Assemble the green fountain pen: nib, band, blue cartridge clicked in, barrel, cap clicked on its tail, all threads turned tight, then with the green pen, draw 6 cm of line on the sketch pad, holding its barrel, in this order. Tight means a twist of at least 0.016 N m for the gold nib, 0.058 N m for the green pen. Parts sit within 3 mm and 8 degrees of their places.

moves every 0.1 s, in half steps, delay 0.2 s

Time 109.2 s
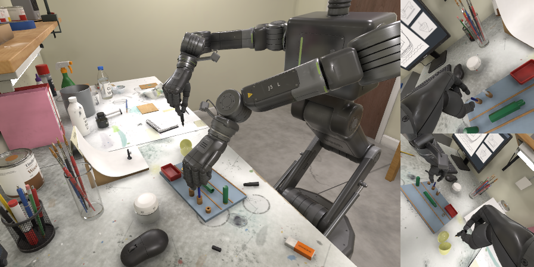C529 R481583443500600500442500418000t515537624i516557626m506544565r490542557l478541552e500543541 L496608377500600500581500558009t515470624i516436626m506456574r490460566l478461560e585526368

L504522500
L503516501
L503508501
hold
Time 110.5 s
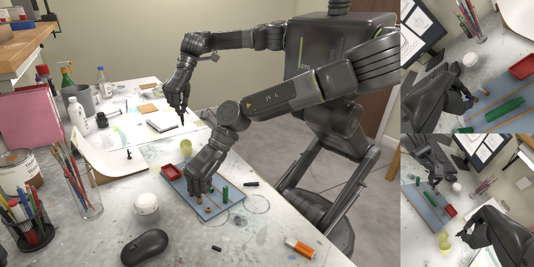C529 R481583443500600500442500418000t515537624i516557626m506544565r490542557l478541552e500543541 L496614377500600500581500558000t515464624i516444627m506456574r490460566l478461560e584531368

Lt501495498i502511497m500500498r500500499l500499498
Lt501494498m500500497r500500497l501500497
Li501506498
Lm501500497r500500497l501500497
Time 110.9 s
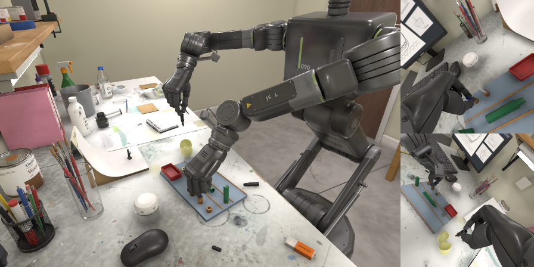C529 R481583443500600500442500418000t515537624i516557626m506544565r490542557l478541552e500543541 L496614377500600500581500558000t515465625i517448626m506456573r490460565l478461559e584531368

Lm501500497r500500497
hold
Lm500500497r500499498l500499498
L502492499
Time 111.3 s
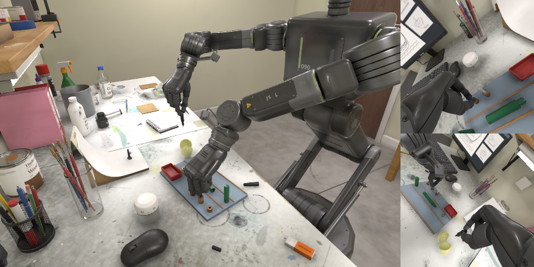C529 R481583443500600500442500418000t515537624i516557626m506544565r490542557l478541552e500543541 L496614377500600500581500558000t515466625i517448626m507456569r490460561l479461555e584531368

L502484499
L502478499t501492498i500503499m500500499r499499499
L502476499
L504464499t502493498m500500501
L504448499r500500501l500500501
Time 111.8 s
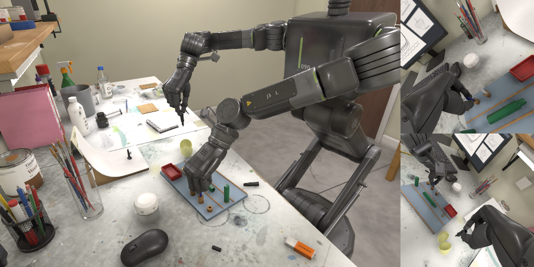C529 R481583443500600500442500418000t515537624i516557626m506544565r490542557l478541552e500543541 L496612377500600500581500558000t515466625i517449625m507456567r490459560l479460554e584530368

L511436494500502500500
R504496499 L523440487500504500500
R508498476 L551450472500510500500
R514502448 L579462455500514500500
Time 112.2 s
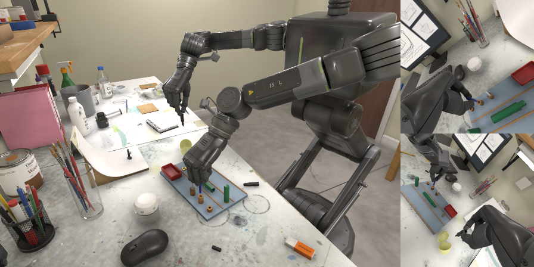C529 R481583443500600500442500418000t515537624i516557626m506544565r490542557l478541552e500543541 L496604377500600500582500558000t515466625i517449626m507456568r490459560l478460555e586525367

R520504422 L601470440500520500500e604470435
R523506412 L608474434500522500500e615476437
R522506411 L609472437500522500500e624482444
R521508413 L610476439502520499500e626488455
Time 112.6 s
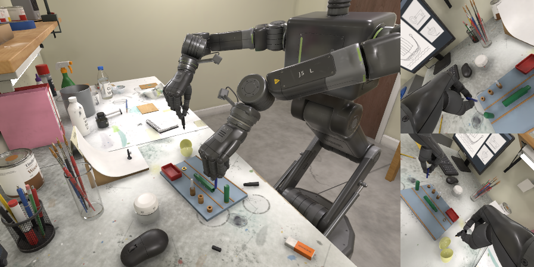C529 R483584435501600500442501418000t515537624i516557626m506544565r490542557l478541552e498544533 L509596370500600500586500551000t515466625i517449626m507456568r490459560l478460555e600519357

R520504411 L608472440502520499500
R520506411 L608474440502520499500t501491497e634514469
R520506411 L607472438500522500500i501504499r500500499l501500499e635528477
R521506413 L605474439500522500500m500500499
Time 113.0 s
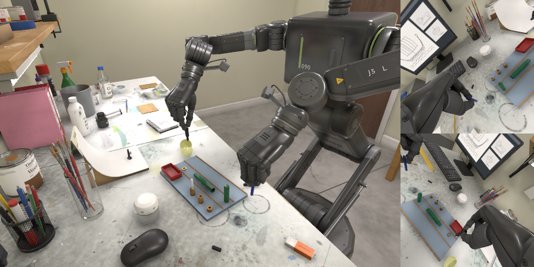C529 R487585418501600501442501418000t515537624i516557626m506544565r490542557l478541552e497545516 L529592358500600500592500538000t515466625i517449626m507456568r490459560l478460555e624516348

R521508413 L576482457499516498500
R519504414 L538488481
R518506412e526496411 L508496499
R517508415e531494413 Lt500494499i500505499
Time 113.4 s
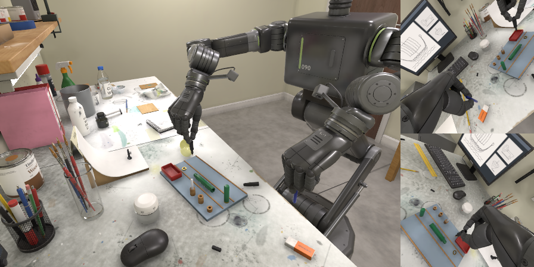C529 R491587400500600501442501418000t515537624i516557626m506544565r490542557l478541552e499546499 L548587347499600500596501526000t515464624i517447626m507456567r490459560l479460554e649521345

R518510423 Lm500500501
R516514436499500503500t501506498i501493498 Lr500500501l500500501
R512522457
R505524474
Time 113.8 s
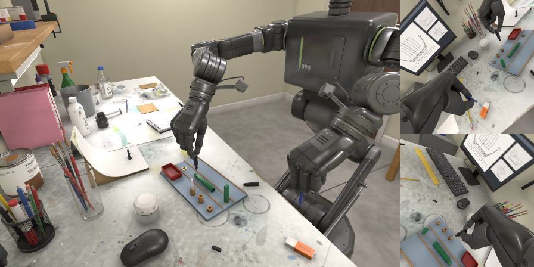C529 R494589384501600501442501418000t515537624i516557626m506544565r490542557l478541552e504546483 L549587347500600500597500525000t515465625i516447626m507456567r490459560l479460554e649521346

R503530490
R501532497
R501534502
R501532502
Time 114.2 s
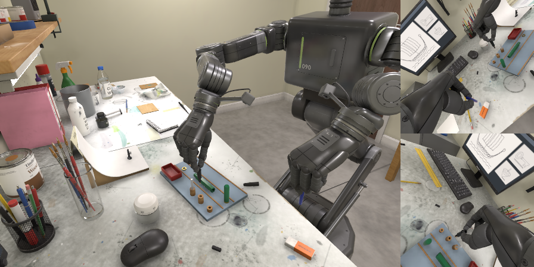C529 R496594377500600501443501418000t515536624i516556626m506544565r490542557l478541552e508548476 L549587346500600500597500525000t515465625i516447626m507456568r490459560l478460555e649521346

R501522504
hold
R501498502
hold
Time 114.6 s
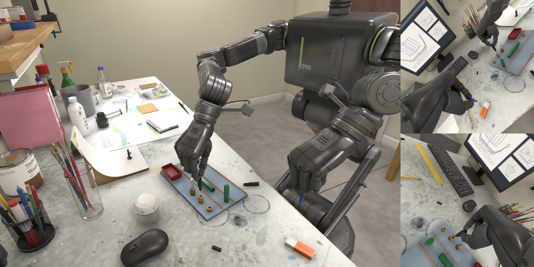C529 R496600377500600501442501418000t515536624i516556626m506544565r490542557l478541552e509551476 L549587347500600500597500525000t515465625i516447626m507456568r490459561l478460555e649521346

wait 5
R498498507 L500498504
L498498505
hold
hold
hold
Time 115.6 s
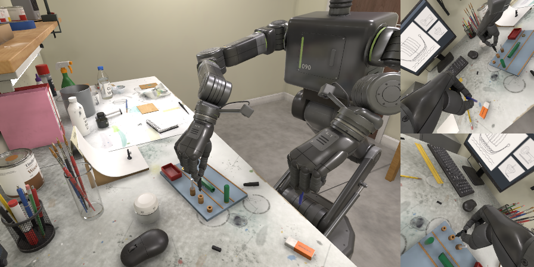C529 R495601377500600501442500418000t515536624i516556626m506544565r490542557l478541552e509552477 L549587347500600500597500525000t515465625i516447626m507456568r490459561l478460555e649521346

R505504507493500505500
R508512510487500511500
R508520510
R504518505 L501496504
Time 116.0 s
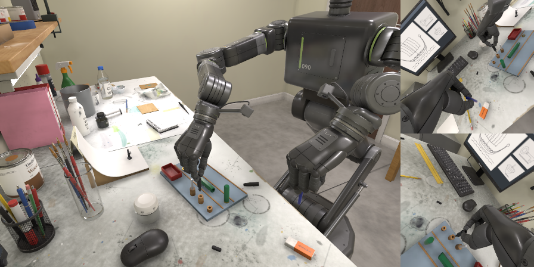C529 R496601377499600499442499418000t515536624i516556626m506544565r490542557l478541552e508552477 L549587347500600500597500525000t515465625i516447626m507456568r490459561l478460555e649521346

R501514502
R501512502
R501510504e500500500
R501508504498504501500
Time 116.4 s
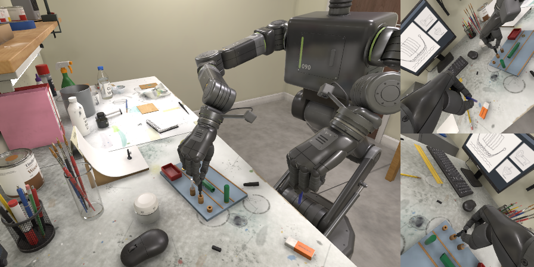C529 R496604378495600495443493418000t515536624i516556626m506544565r490542557l478541552e508555480 L549587347500600500597500525000t515465625i516447626m507456568r490459561l478460555e649521346

R499504503498518501500
R501502502500532500500
R503500501500542500500
R503502501500544500500
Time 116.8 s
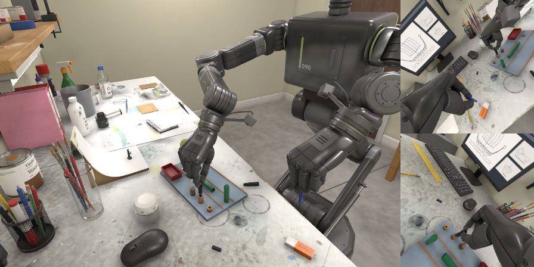C529 R496607378494600495439492421000t515536624i516556626m506544565r490542557l478541552e508556480 L549587347500600500597500525000t515465625i516447626m507456568r490459561l478460555e649521346

R501504502500544500500
R500504504500546500500
R500504504500546500500e526498460
R501504504500542500500
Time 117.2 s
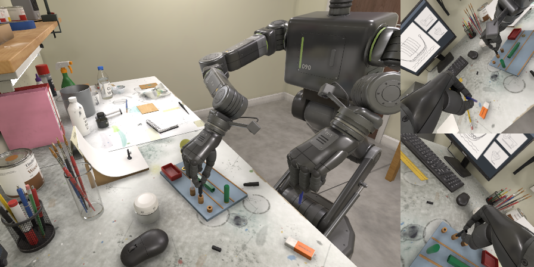C529 R496607378494600496420493440000t514536624i516556626m506544565r490542557l478541552e511557474 L549587347500600500597500525000t515465625i516447626m507456568r490459561l478460555e649521346

R501504502501528502500
hold
R500504504502504499500
hold
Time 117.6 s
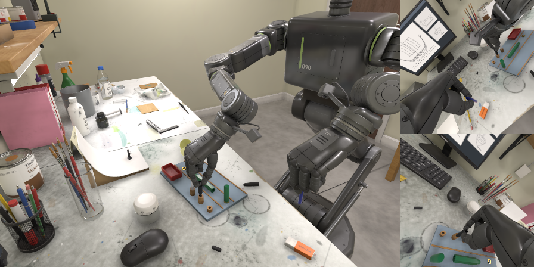C529 R496607378493600498407492463000t514536624i516556626m506544565r490542557l478541552e516556468 L549587347500600500597500525000t515465625i516447626m507456568r490459561l478460555e649521346

hold
R499502503500482500500t503506498i501492497
R498502501500466500500
R498504501500456500500
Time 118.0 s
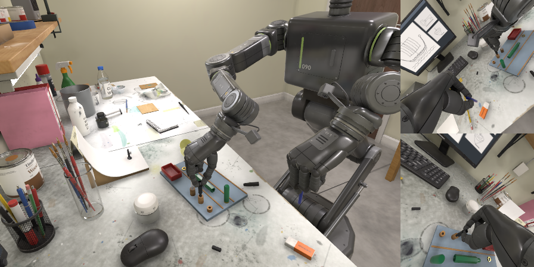C529 R496607378493600498407492465000t514536624i516557626m506544565r490542557l478541552e516556467 L549587347500600500597500525000t515465625i516447626m507456568r490459561l478460555e649521346

R503504501500454500500
R506502504500454500500i501494498
R505502507500454500500
R501502508500454500500e477494536
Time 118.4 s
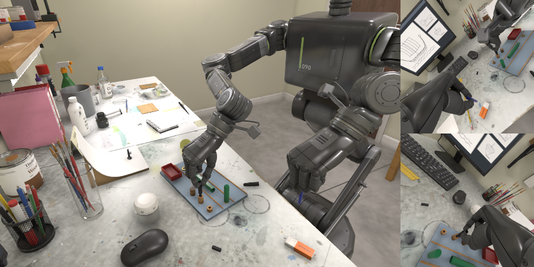C529 R496607378493600497417492444000t515536624i516556625m506544565r490542557l478541552e512557473 L549587347500600500597500525000t515465625i516447626m507456568r490459561l478460555e649521346

R497502510499454498500
R495502508499454498500
R493502505500456500500
R496502501500470500500
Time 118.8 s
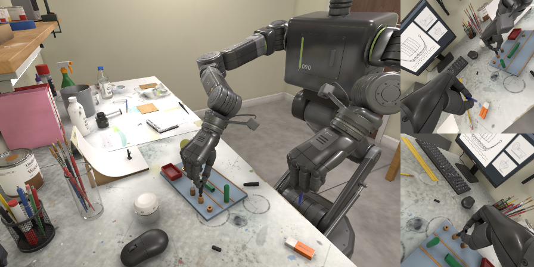C529 R497607378494600495437492423000t517536624i516556625m506544565r490542557l478541552e508556479 L549587347500600500597500525000t515465625i516447626m507456568r490459561l478460555e649521346

R500502500
R503502501t498507499
R503502501500498500500
hold
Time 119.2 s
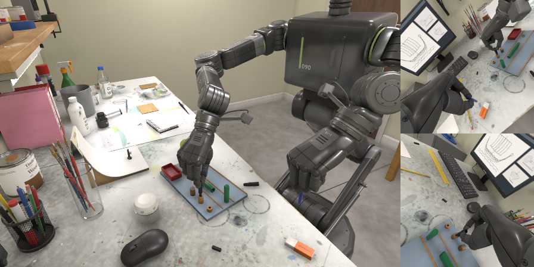C529 R496607378496600494453492412000t517536624i516556625m506544565r490542557l478541552e507556482 L549587347500600500597500525000t515465625i516447626m507456568r490459561l478460555e649521345

hold
hold
R497504503500516500500
R496504501500532500500
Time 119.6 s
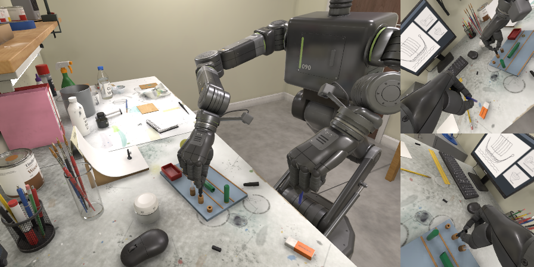C529 R496607378496600494454492412000t516536624i516556625m506544565r490542557l478541552e507556482 L549587347500600500597500525000t515465625i516447626m507456568r490459561l478460555e649521346

R500502500500542500500
R504502500500544500500
R505502502500544500500
R507502506501544502500e518498470
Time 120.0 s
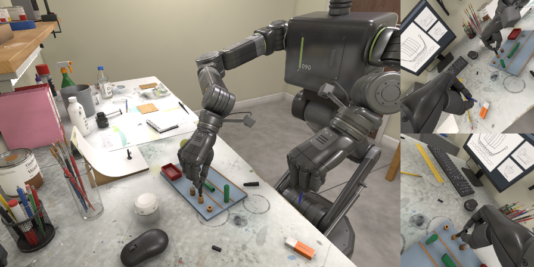C529 R496607378495600494440493420000t515536624i516556625m506544565r490542557l478541552e508556479 L549587347500600500597500525000t515465625i516447626m507456568r490459561l478460555e649521346

R501502508501546502500e518496470
R499502509501546502500
R494502507500546500500t503507498
R493502505500542500500
